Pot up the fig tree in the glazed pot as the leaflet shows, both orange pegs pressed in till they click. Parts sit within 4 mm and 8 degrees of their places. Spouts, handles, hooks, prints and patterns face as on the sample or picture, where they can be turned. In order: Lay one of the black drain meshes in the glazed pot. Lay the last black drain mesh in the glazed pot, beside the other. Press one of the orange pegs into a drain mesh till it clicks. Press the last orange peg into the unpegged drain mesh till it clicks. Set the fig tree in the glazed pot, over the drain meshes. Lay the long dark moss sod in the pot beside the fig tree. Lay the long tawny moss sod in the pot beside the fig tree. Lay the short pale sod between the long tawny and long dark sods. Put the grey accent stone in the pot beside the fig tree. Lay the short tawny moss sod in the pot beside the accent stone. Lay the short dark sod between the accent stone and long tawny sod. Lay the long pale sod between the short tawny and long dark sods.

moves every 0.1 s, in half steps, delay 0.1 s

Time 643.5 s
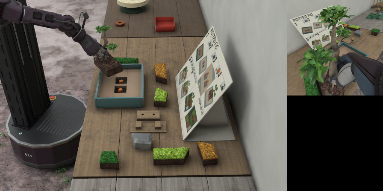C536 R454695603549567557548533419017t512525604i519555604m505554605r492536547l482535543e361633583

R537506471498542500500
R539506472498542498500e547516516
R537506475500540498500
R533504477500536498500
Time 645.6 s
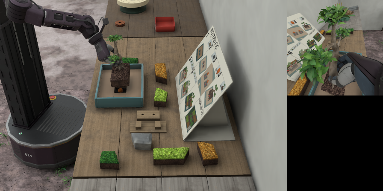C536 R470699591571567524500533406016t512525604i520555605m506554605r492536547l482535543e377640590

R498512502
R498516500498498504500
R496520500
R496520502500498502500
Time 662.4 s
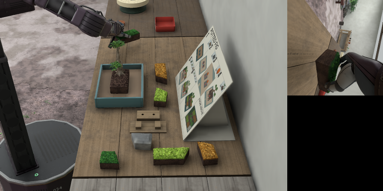C536 R473713676567556548442500581031t514509604i514567605m506537553r491536547l482535542e447653581

R498496490500504500500
R495492476500508500500
R494490454500514500500
R493486434500518500500
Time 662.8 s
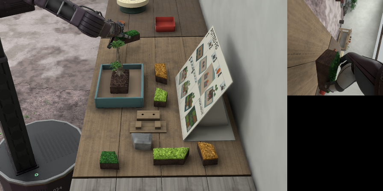C536 R473713674569556546444500583031t514509604i514567605m506537553r491536547l482535542e447652579

R493482414500524500500
R492480400500528498500
R492480392500532498500
R494480392500532500500
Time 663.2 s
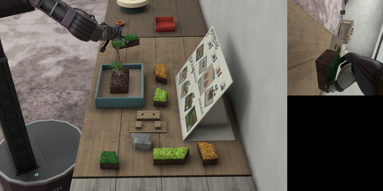C536 R472710657575556535458500591031t513509604i514567605m506537553r491536547l482535542e441649566

R498482394500532500500
R502486394500530500500
R508492394500530498500
R512498395500528498500
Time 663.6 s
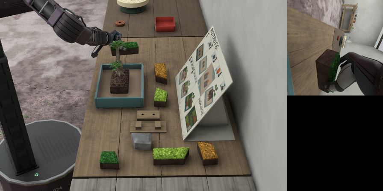C536 R472707632581556516481500598031t513509604i514567605m506537553r491536547l482535542e431642551

R512502407500524500500
R513502423500520500500
R510502444500516500500
R505500466
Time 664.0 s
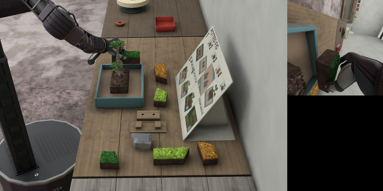C536 R475707613583556503497500600031t513509604i514567605m506537553r491536547l482535542e425635545

R501500484498504500500
hold
R500498502500502500500
R498498502
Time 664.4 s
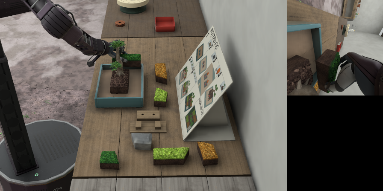C536 R476707610583556500500500600031t513509604i514567605m506537553r491536547l482535542e424633543

hold
hold
hold
R498500504500500498500
R500504504500498498500
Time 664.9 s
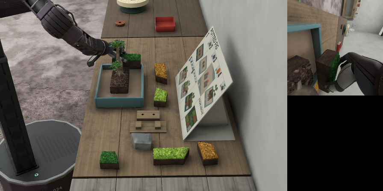C536 R476707610583556500500500600031t513509604i514567605m506537553r491536547l482535542e424633543

R500510504
R500516502500498498500
R498520502
R498522502
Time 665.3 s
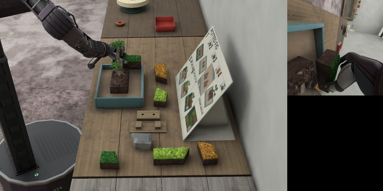C536 R476710610584555501499500600031t513509604i514567605m506537553r491536547l482535542e424635544

R498522502
R498518500
R498512500
R498506502
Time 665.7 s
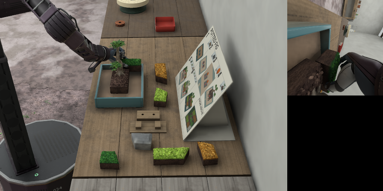C536 R476715610584555501499500600031t513509604i514567605m506537553r491536547l482535542e425638545

R498502502
hold
hold
Rt499512499i501488498
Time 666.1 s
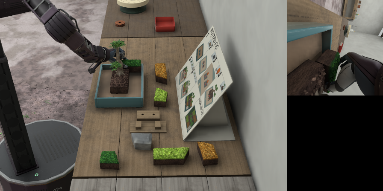C536 R476715610584555501499500600031t513509604i514567605m506537553r491536547l482535542e425639546

Rt499504500i500496500
Rt500499500i500501500
Rt500497500i500503500
hold
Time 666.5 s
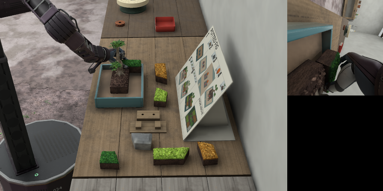C536 R476715610584555501499500600034t514507604i514569606m506537553r491536547l482535542e425639546

Rt500499500i500502500m500500502r500500501l500500501
Rt499500500i499502500m500500505r500499503l500499503
R498494502t499501500r500498506l501498505
R498488502m500500505l500499503
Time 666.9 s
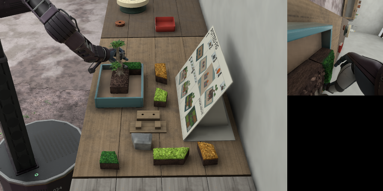C536 R476715610584555501499500600035t514506604i514571606m506537555r491535548l481535543e425639546

R500478502m500500504r500500503
R500470502m500499504r500501503l500500501
R498472502r500500502
R498480502
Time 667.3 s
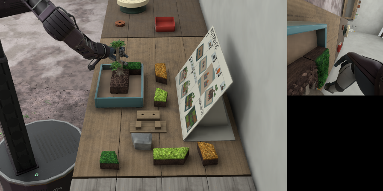C536 R476711610584555501499500600035t513507604i513572606m506537561r491534553l481534547e424636545

R500490502r500500501l501500501
Rr500500501
Rl500500501
Rl500500501
Rl500500501
R498498506500504500500t500494500i500506500
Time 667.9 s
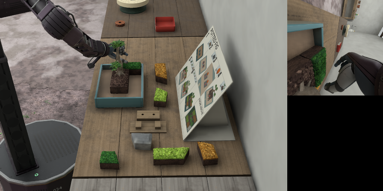C536 R476709610584555501499500600034t513507604i513572606m506536562r491534555l482533549e424634544

R498498510500508502500l500500501
R497498516500518502500
R495500524500530504500
R495500532502542508500e525536529
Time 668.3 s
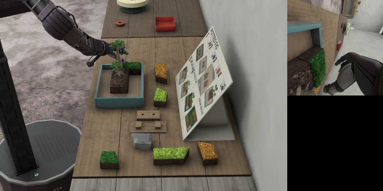C536 R476709611583556496505499600042t513502604i513577606m506536562r491534555l482533550e425636545

R499498534502552510500e534544541
R509494530502558512500
R521490521503560514500
R540482508503560514500
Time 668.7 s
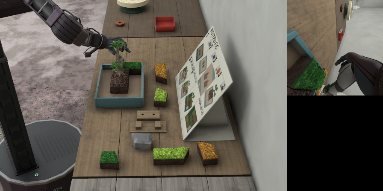C536 R476708616574561471538499593044t513501604i513577606m506536562r491534555l482533550e430644552

R558476496503560516500
R569474485505558516500
R575474481509558516500e533492539
R573486485508556512500e550466552
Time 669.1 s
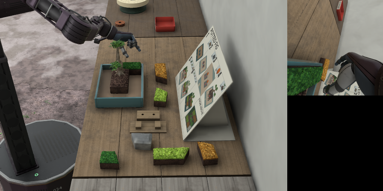C536 R484705616552568449568502573044t513501604i513577606m506536562r491534555l482533550e437648560

R570500489506552508500e559450566
R572514491504550502500e553464574
R572538495500550496500e541500588
R570558501496546492500
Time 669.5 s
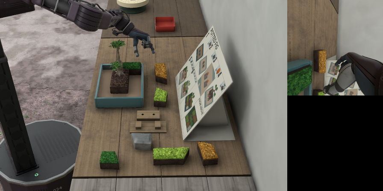C536 R498704612525574437590505542044t513501604i513577606m506536562r491534555l482533550e447641573

R562564504496542492500
R550558506496534492500
R532544503496524494500
R516528501496512496500
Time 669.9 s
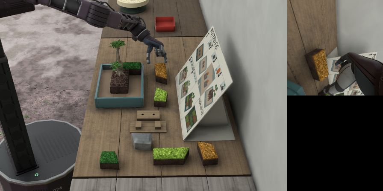C536 R513716612505572431600502509044t513501604i513577606m506536562r491534555l482533550e452649592

R506514502498504498500
hold
hold
hold
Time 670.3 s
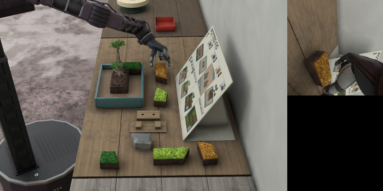C536 R515720612502570429600500503044t513501604i513577606m506536562r491534555l482533550e451653599

hold
R498502500
R498506500
R498512502
R496518502
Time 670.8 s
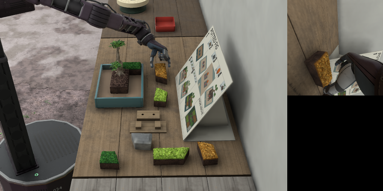C536 R515721612502570429600500503044t513501604i513577606m506536562r491534555l482533550e451653599

R496522502
R498522500
R498518502
R498510502
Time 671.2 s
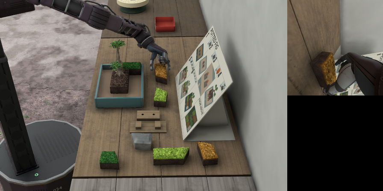C536 R515725612502570429600500503044t513501604i513577606m506536562r491534555l482533550e450656602

R498504500
hold
hold
hold
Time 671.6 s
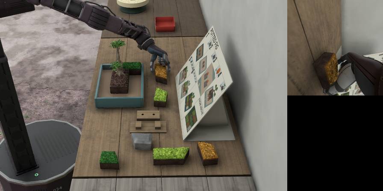C536 R515727612502570429600500503044t513501604i513577606m506536562r491534555l482533550e450657603

Rt500505500i500496500
hold
Rt500505500i500496500
Rt500504500i500496500
Rt500504500i500496500
Rt500504500i500496500
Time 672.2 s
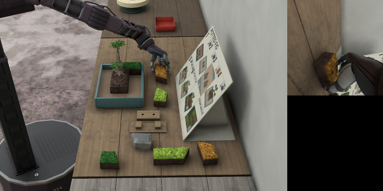C536 R515727612502570429600500503036t513506604i513573606m506536562r491534555l482533550e450657603

Rt500504500i500496500
Rt500499500i500495500
Rt500501500i500498500
Rt500508500i500493500m500500499r500500499l501500499
Rt501515499i501488499m500500497r500500497l501500498
Rt501517498i501486498
Rt501517497i501484497m500500497l501500498
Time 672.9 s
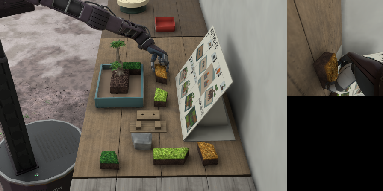C536 R515727612502570429600500503030t513509605i513567606m506536561r491534554l482533549e450657603

Rm500500497r500500498l500500498
Rr500500498
Rm500500497r500500498l500500498
R496498502
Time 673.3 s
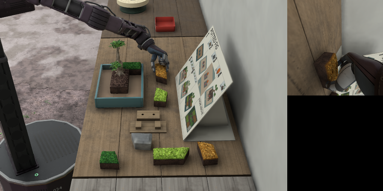C536 R515727612502570429600500503028t513511604i512567605m506536557r492534552l482533546e450657603

Rm500500497r500500498l500501498
hold
R498496500
R498492500m500501499r500501498l500501498
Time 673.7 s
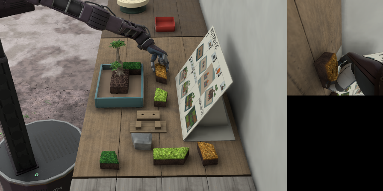C536 R515727612502570429600500503028t513511604i512567605m506536554r492534549l482534544e450657603

R496482500
R494468502
R490450502500498498500
R484428509500494498500t499516498r500501499e519440461
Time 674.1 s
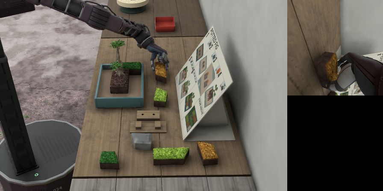C536 R515725612502571429600500503028t513511604i512567605m506537553r492535548l482535543e450655601

R478408511500492498500e531396473
R472394511500492498500e534360491
R468390507498492500500e522354495
R470398503498494500500
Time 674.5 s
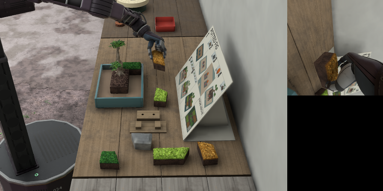C536 R512710614507571430600499508028t513511604i512566605m506537553r492535547l482535542e456637595

R474416503498494500500e500404500
R482440503e498430506
R490462504498498500500e498458508
R494482504
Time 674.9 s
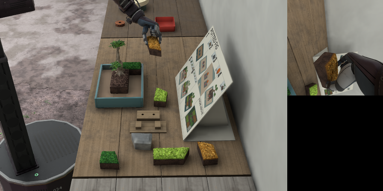C536 R507691615511570430599498514028t513511604i512566605m506537553r492535547l482535542e456617595

hold
hold
hold
B499496500
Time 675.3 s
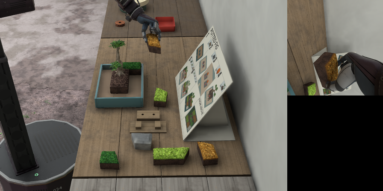C536 R506689615511570429599498514028t513511604i512566605m506537553r492535547l482535542e456615595

B497490500
B494481500
R498498494 B491473500
B489466500
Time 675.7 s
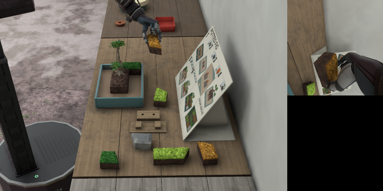C536 R507689611511569429599499514028t513511604i512566605m506537553r492535547l482535542e457615591

B487459500
B486454500
B484449501
B482445501
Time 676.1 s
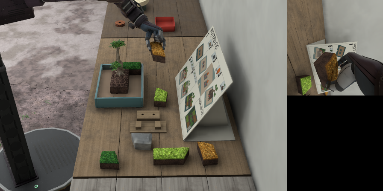C536 R510689596511570429599498514028t513511604i512566605m506537553r492535547l482535542e461615573

B482442500
Rt498516498i502484498r500501500 B481440500
B481439500
B481441500
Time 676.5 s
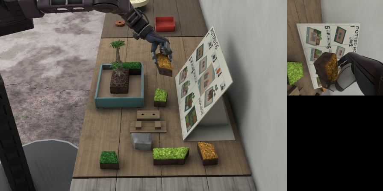C536 R517689567511570429599498514028t512511604i512566605m506537553r492536547l482535542e466615547

B482442500
Rt501516498 B483445501
B484448501
B485454500
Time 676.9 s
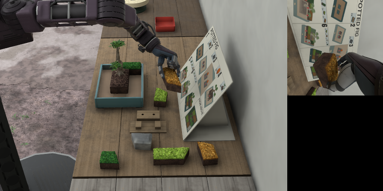C536 R522689541511570429599498514028t510511604i513566606m506537553r492536547l482535542e472615520

B487459500
Rt502516498i501485497 B489465500
B491472500
B493480500
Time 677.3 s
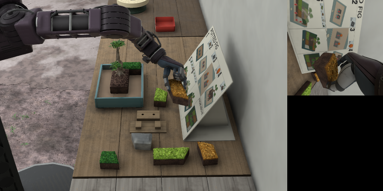C536 R526689521511570429599498514028t511511604i513566606m506537553r492536547l482535542e476615502

B496488500
hold
hold
hold
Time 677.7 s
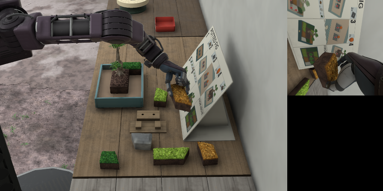C536 R528689515511570429599498514028t512511605i513566605m506537553r492536547l482535542e478615495

hold
hold
R494498502500494500500
R490498510500484500500
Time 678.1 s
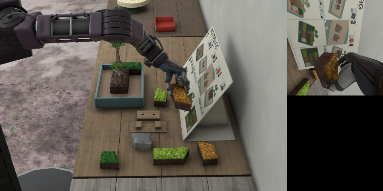C536 R528689516511570429599499514028t512511605i513566605m506537553r492536547l482535542e478615495

R483498519500470500500
R479498521500458500500
R473500525500446502500e490508450
R471502529500438502500e483522427
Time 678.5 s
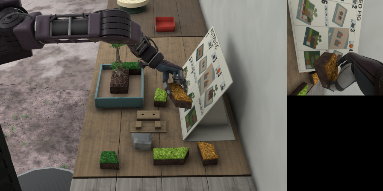C536 R526689519524570432595499532028t512511605i513566605m506537553r492536547l482535542e477614492

R469502531500436502500e479534421
R469502531500434500500e473544419
R471500531500434500500e469542421
R471500529498434500500e465538423
